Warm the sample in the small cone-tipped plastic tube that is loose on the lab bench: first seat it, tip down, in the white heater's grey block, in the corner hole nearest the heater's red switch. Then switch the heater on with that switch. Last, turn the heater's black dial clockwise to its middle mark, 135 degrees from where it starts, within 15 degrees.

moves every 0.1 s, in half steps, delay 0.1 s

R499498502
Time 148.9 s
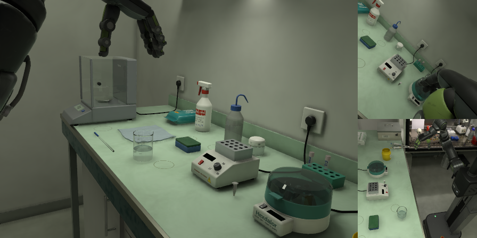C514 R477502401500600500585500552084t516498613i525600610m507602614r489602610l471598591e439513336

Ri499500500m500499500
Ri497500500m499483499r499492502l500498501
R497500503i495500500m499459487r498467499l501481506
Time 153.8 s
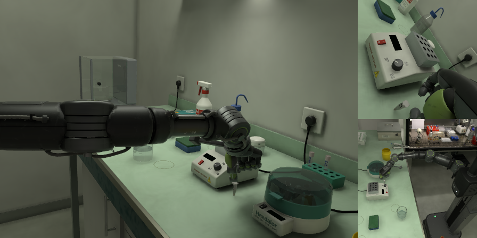C514 R544583436511599504544491589016t519529597i520572598m506550571r488546564l474544558e462534375

R497506503
R498514506
R498522509
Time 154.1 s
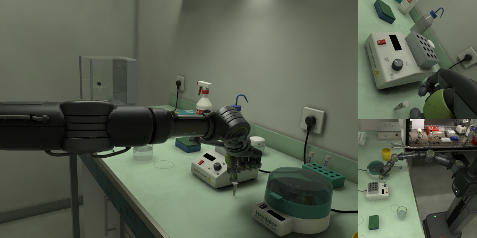C514 R544584436511599504544491589016t519529597i520572598m506550571r488546564l474544558e462534376

R498526509
R498528509
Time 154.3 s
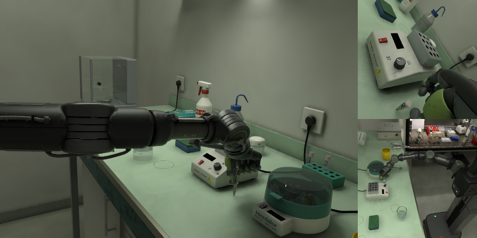C514 R545586437511599504544491589016t519529597i520572598m506550571r488546564l474544558e463535377

R499524504
R499520502
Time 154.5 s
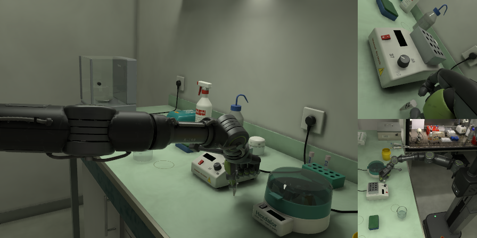C514 R545589438511599504544491589016t519529597i520572598m506550571r488546564l474544558e463537378

R499512502
R499506502
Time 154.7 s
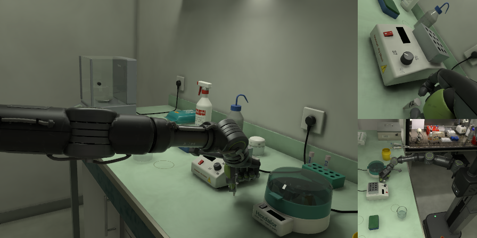C514 R545592438511599504544491589016t519529597i520572598m506550571r488546564l474544558e463538379

hold
hold
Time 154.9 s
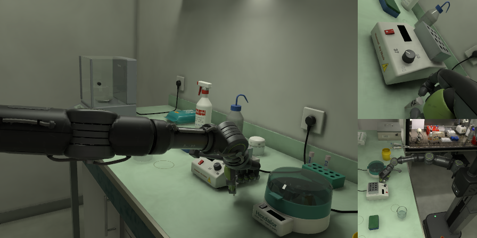C514 R545593438511599504544491589016t519529597i520572598m506550571r488546564l474544558e463539379

hold
Rt500505501i501495500
hold
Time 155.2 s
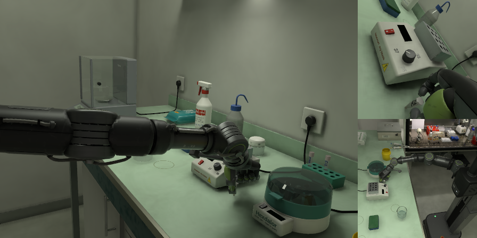C514 R545593438511599504544491589016t519529597i520572598m506550571r488546564l474544558e463539380

Rt500504500
Rt500502500i501495499
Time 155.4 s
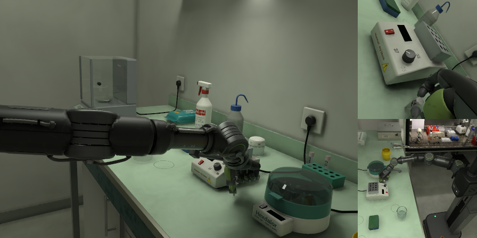C514 R545593438511599504544491589010t519533598i521568598m506550571r488546564l474544558e463539380

Ri500495499
Rt499502500i500495499
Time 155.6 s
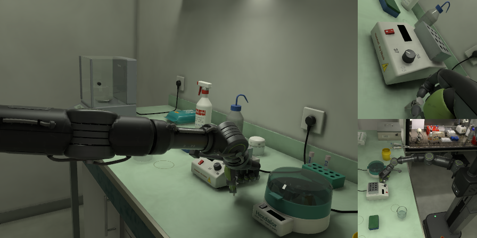C514 R545593438511599504544491589008t519534598i522565597m506550571r488546564l474544558e463539380

Rt500503499
Rt500503500
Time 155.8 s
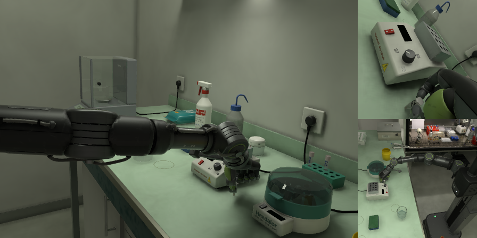C514 R545593438511599504544491589005t518535598i521562597m507550571r488546564l474544558e463539380

Rt500503500
Rt500499499
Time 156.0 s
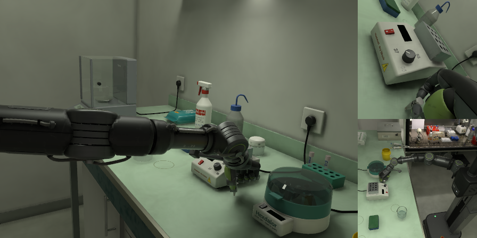C514 R545593438511599504544491589004t518536598i522562597m507550571r488546564l474544558e463539379

Rt501501498i501497499m500500499r500500498l500500499
Rm500500497l501500498
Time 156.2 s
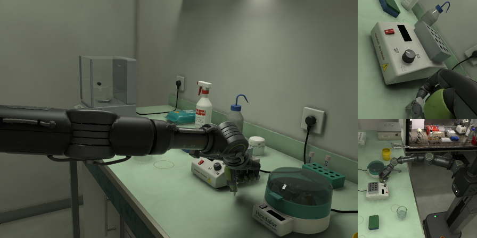C514 R545593438511599504544491589004t518536597i522562597m507550571r488546564l474544558e463539379

Rt500502499i500496499r500500497
Rt500503499i500497499m500500497l501500498
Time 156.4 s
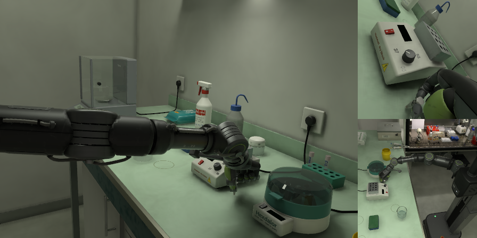C514 R545593438511599504544491589003t519536597i522560596m507550569r488546562l474544557e463539379

Rm500500497r500500498l500500498
Rr500500498
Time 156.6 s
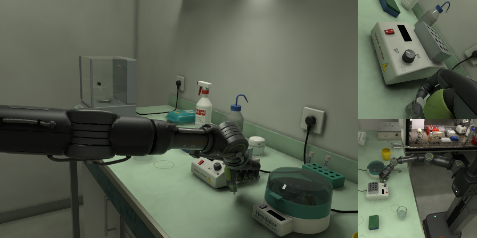C514 R545593438511599504544491589002t519536597i522559596m507550567r488546561l475544555e463539379

Rt500503499m500500498r500500498
R497492500l500501499
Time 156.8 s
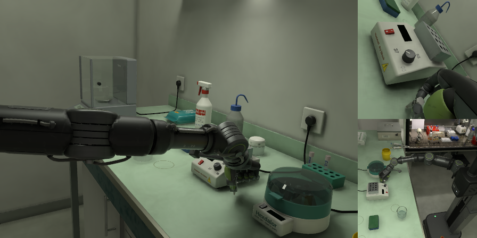C514 R545593438511599504544491589002t519536597i522559596m507550566r488546560l474544554e463539379

R497484500m500500499r500501498
R496464502
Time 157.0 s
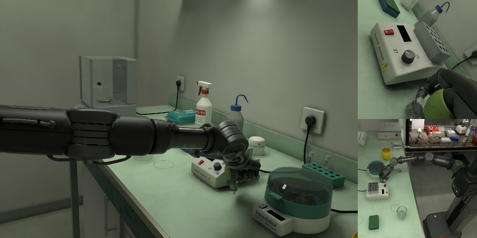C514 R545592438511599504544491589002t518537597i522559596m507550565r488546559l474544554e463539379

R496442505
R496420507
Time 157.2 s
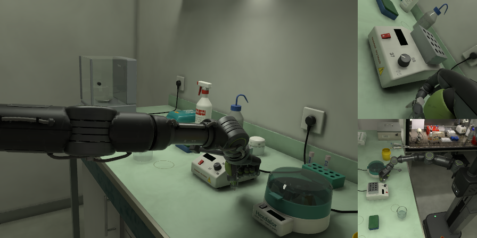C514 R545588439511599504544491589002t518537597i522559596m507550564r488547558l474545554e463537379

R495408512e498468509
R493404520500502500500e497468516
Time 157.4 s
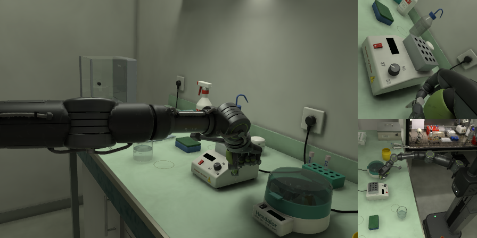C514 R545579439511599504544491589002t518537597i522559596m507550564r488547558l474545554e462534379

R491408532502508501500e494468522
R489422552503518500500
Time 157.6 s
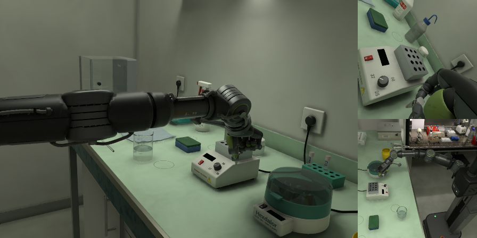C514 R545570442511599505545491589002t518537597i522559596m507550564r488547558l474545554e462530380

R488442569503528497500
R484464582503532497500
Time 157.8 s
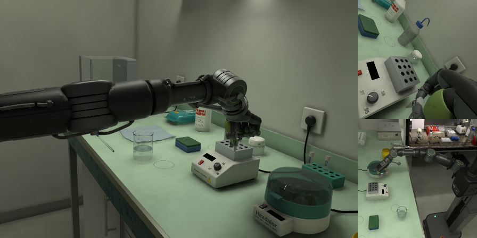C514 R544562447512599505552490585002t518537597i522559596m507550564r488547558l474545554e461527383

R483482586504534498500
R483496586504536498500
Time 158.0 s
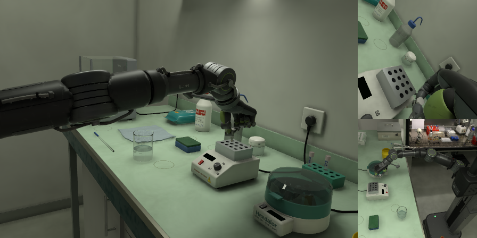C514 R542559456513599504562489578002t518537597i522559596m507550564r488547558l474545554e460523387

R487500585503536497500
R488508575503532497500
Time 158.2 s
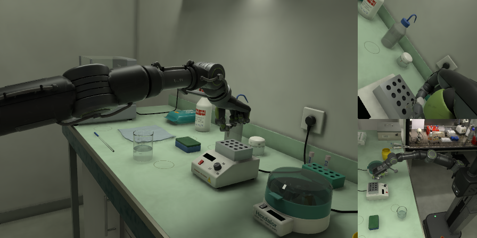C514 R541559465514599503571488569002t518537597i522559596m507550564r488547558l474545554e459522393

R487520560503524497500
R491526540503514497500
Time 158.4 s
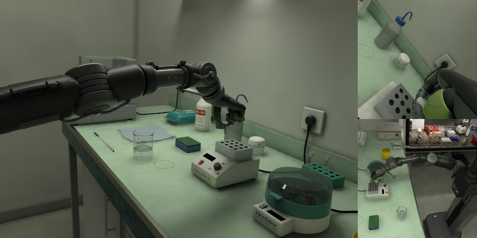C514 R540561472515599503578487561002t518537597i522559596m507550564r488547558l474545554e456523402

R496526520
R496518507
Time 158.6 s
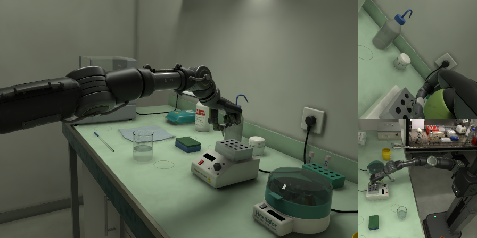C514 R539564476516599503581486557002t518537597i522559596m507550564r488547558l474545554e455525406

hold
hold
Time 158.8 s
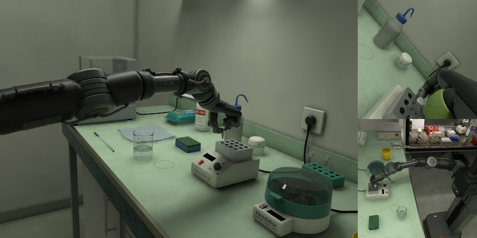C514 R539566477516599503581486557002t518537597i522559596m507550564r488547558l474545554e454526407

hold
hold
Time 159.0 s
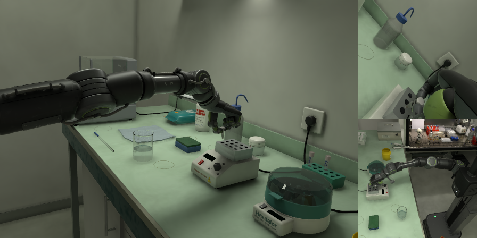C514 R539565477516599503581485557002t518537597i522559596m507550564r488547558l474545554e454526407

R498502499
R498508499
R497512497
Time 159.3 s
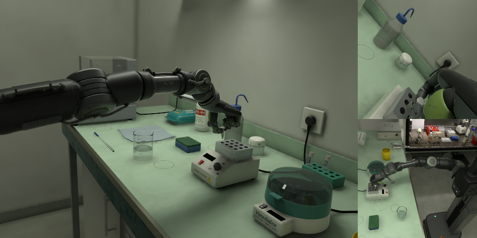C514 R539566476516599503580485558002t518537597i522559596m507550564r488547558l474545554e454526407

R496514499
R497516500
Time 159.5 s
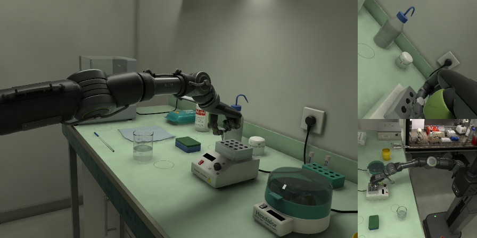C514 R539567476516599503581485557002t518537597i522559596m507550564r488547558l474545554e455527407

R499516502
R499516502
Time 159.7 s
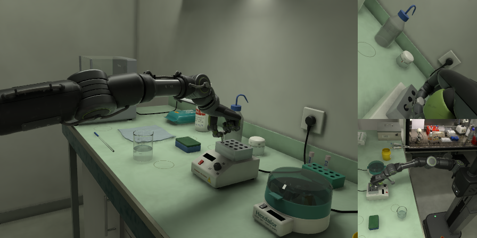C514 R539569476516599503580485557002t518537597i522559596m507550564r488547558l474545554e455527406

R497516500t502503499
R497512500
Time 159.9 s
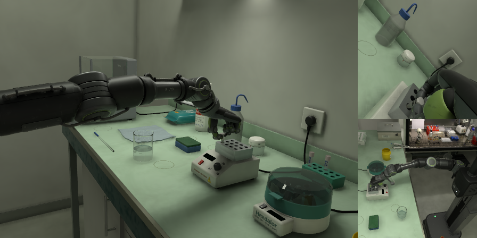C514 R540571476516599503580485558002t518537597i522559596m507550564r488547558l474545554e455528407

R497508500
hold
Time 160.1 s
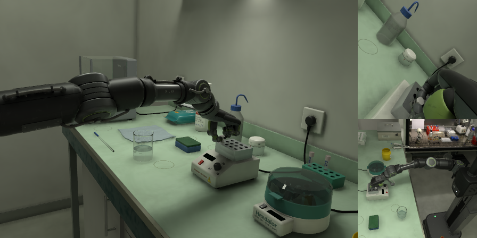C514 R540573476516599503581485557002t519537597i522559596m507550564r488547558l474545554e455529407

R497500500
hold
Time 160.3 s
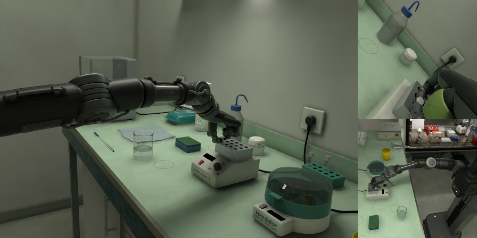C514 R540573476516599503580485557002t519537597i522559596m507550564r488547558l474545554e455529407

hold
Rt500502500
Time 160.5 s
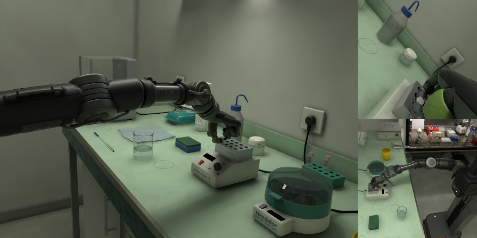C514 R540573476516599503580485558002t519537597i522559596m507550564r488547558l474545554e455529407

Rt500501500i500499500
Rt500499500i500501500
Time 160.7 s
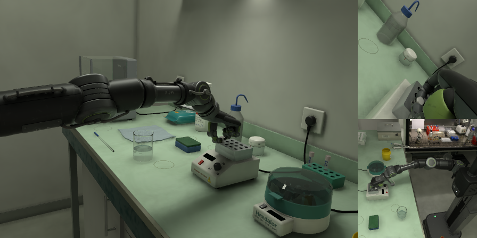C514 R540573476516599503580485558002t519537597i522559596m507550564r488547558l474545554e455529407

hold
Rt500498499i500502500
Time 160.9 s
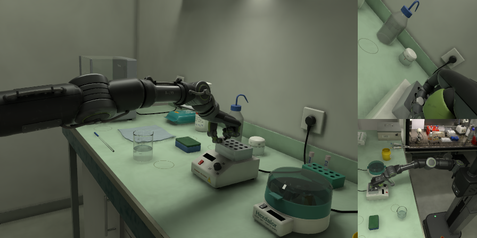C514 R540573476516599503580485558003t519536597i522560596m507550564r488547558l474545554e455529407

Rt500497499i499503500
Rt500494501i499507501m500500501r500500501l500500501
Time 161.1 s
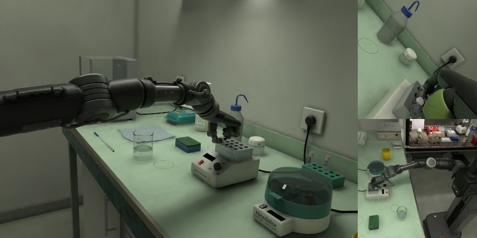C514 R540573476516599503580485558004t519535597i522561596m507550564r488547558l474545554e455529407

Rt500491501i499511501m500500503l500499502
Rt500494501i499509501m500500504r500500502l500499503
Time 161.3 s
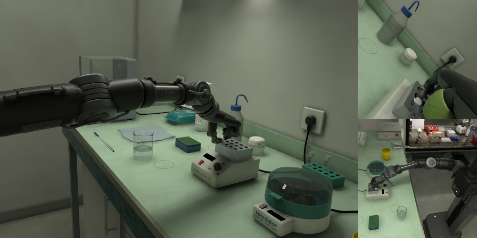C514 R540573476516599503580485558008t519533597i521564597m507550565r488547558l474545554e455529407

Rt499498500m500500504l500500503
Rm500500503r500500502l500500501
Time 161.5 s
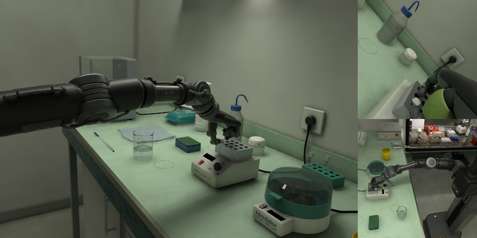C514 R540573476516599503580485558017t519528597i521571597m507550567r488547559l474544555e455529407

Rm500500502l500500501
Rr500500502l500500501
Rm500500501r500499503
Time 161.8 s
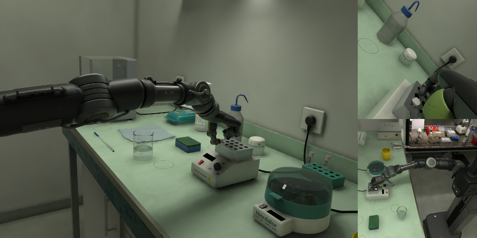C514 R540573476516599503580485558017t518528597i520572598m507550570r488547561l474544557e455529407

R497496500l500500501
R497488500
R497480500
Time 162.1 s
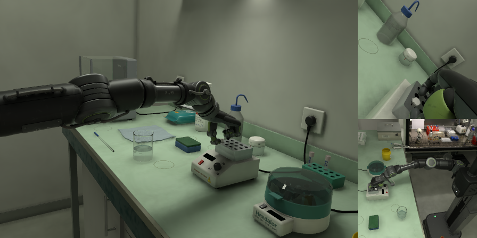C514 R540573476516599503581485557017t518528597i520572598m507550570r488546563l474544558e455529407

R496468499
R493460499
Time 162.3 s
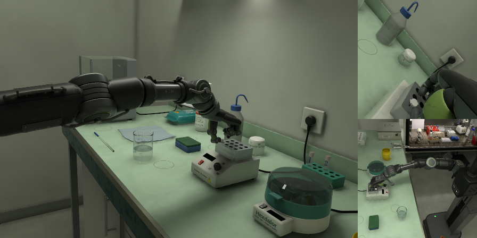C514 R540571476516599503581485557017t518528597i520572598m507550571r488546563l474544558e455529407

R481468491
R469480484503502497500e515448434
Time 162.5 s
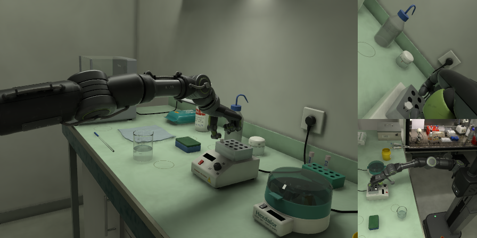C514 R540568476516599503581485557017t518528597i520572598m507550571r488546563l474544558e455527407

R460488476505502497500
R448492471507502498500
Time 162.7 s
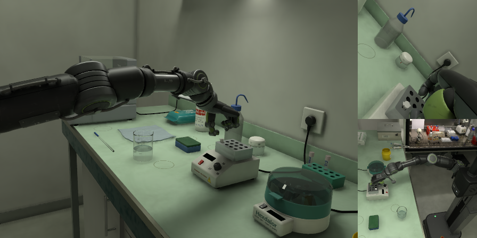C514 R537566475517599503581484557017t518528597i520572598m507550571r488546563l474544558e456521400

R434500463507504498500
R422506459508504497500
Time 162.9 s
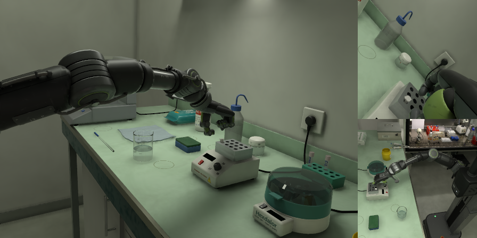C514 R532565472518598506581482556017t518528597i520572598m507550571r488546563l474544558e457515392

R416506456508504497500e476446426
R424506460508504497500e479464436
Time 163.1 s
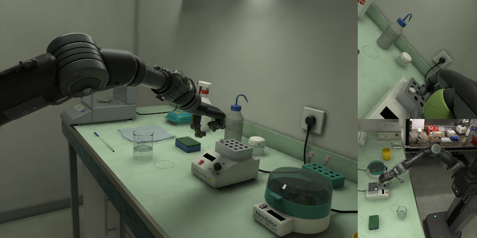C514 R525565467520598509582478554017t518528597i520572598m507550571r488546563l474544558e455508384

R438506467507504498500
R460506479
